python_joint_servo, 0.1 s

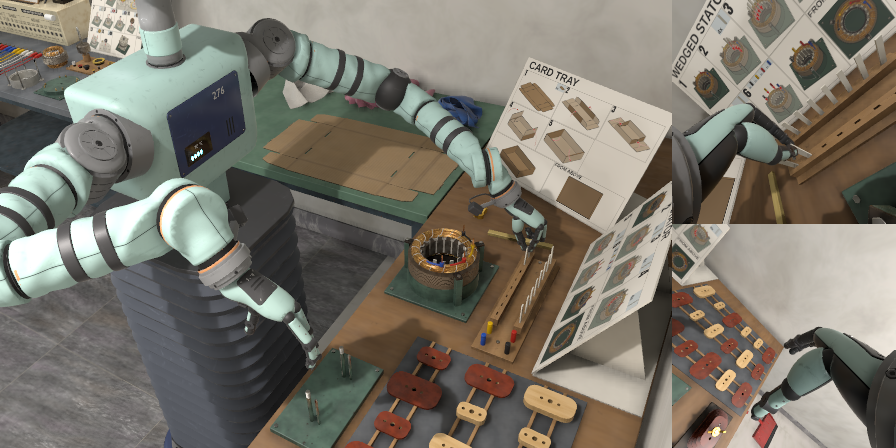R joints 51 88 -35 120 98 -86 74, 458 -324 1166, 0 0 -100, 100 0 0, 81, tips 13 -10 103, 18 89 104, 3 90 105. L joints 42 50 -51 72 50 -49 58, 592 338 875, 6 1 -100, -99 -9 -6, 0, tips 13 -33 104, 14 -44 106, 5 -37 60. Torso joints 344. Base. Camera 835 -728 1765, -45 65 -61, 85 52 -7
right.servo_j([0.898, 1.539, -0.606, 2.095, 1.706, -1.501, 1.284])
right.gripper.move(0.081)
right.move_thumb(0.013, -0.010, 0.103)
right.move_index(0.018, 0.089, 0.104)
right.move_middle(0.003, 0.090, 0.105)
left.servo_j([0.739, 0.877, -0.893, 1.256, 0.874, -0.862, 1.021])
left.gripper.move(0.000)
left.move_thumb(0.013, -0.033, 0.104)
left.move_index(0.014, -0.044, 0.106)
left.move_middle(0.005, -0.037, 0.060)
torso.move(0.344)
base.move(0.000, 0.000, 0.000)

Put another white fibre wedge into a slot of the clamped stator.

right.servo_j([0.897, 1.541, -0.605, 2.096, 1.706, -1.500, 1.284])
left.servo_j([0.749, 0.922, -0.875, 1.334, 0.917, -0.931, 1.047])
left.move_thumb(0.014, -0.038, 0.103)
left.move_index(0.015, -0.040, 0.104)
